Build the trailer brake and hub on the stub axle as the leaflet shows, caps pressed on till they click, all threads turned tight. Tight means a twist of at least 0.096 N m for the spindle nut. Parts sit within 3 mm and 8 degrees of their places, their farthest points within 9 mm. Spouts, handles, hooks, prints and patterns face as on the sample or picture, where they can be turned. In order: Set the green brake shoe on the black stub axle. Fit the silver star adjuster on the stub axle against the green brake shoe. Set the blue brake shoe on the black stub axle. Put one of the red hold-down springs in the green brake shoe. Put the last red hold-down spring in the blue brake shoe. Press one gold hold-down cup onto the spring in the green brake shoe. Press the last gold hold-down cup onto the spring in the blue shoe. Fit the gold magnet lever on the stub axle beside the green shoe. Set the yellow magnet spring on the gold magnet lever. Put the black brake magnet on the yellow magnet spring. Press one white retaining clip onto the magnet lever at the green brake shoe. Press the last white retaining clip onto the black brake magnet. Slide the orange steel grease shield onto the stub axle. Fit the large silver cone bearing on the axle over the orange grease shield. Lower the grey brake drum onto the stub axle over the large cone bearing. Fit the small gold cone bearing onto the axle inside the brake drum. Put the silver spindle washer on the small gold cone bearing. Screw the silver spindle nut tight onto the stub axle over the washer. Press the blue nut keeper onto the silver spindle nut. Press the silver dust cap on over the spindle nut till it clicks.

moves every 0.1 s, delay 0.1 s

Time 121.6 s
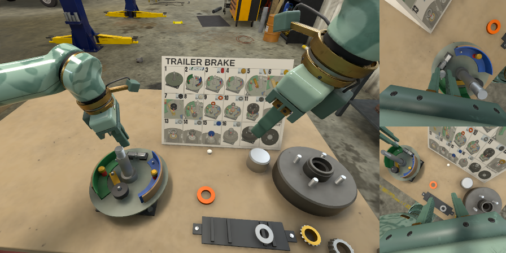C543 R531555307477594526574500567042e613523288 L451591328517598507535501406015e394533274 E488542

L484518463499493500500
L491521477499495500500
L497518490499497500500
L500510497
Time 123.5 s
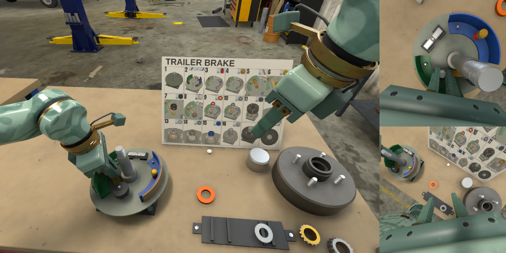C542 R530555308477594526574500567042e613523289 L445605316516598509544501410015e382541265 E488542

hold
hold
hold
L501512500
L501507499
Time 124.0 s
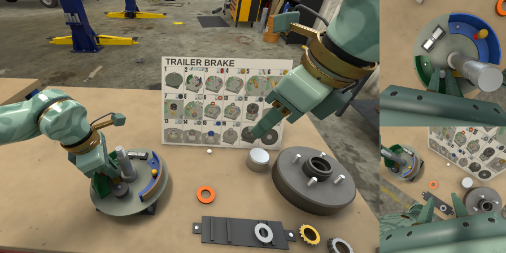C542 R530555308477594526574500567042e613523289 L445605316516598509544501410015e382541265 E488542

L500502499
L500498499
L500497499
hold
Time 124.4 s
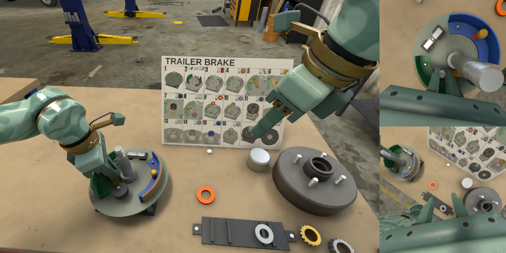C543 R531554307477594526574500567042e613523288 L445604315516598508544500410015e382541264 E488542

hold
hold
L500498499500500501510
R500501500 L500498500500500501507
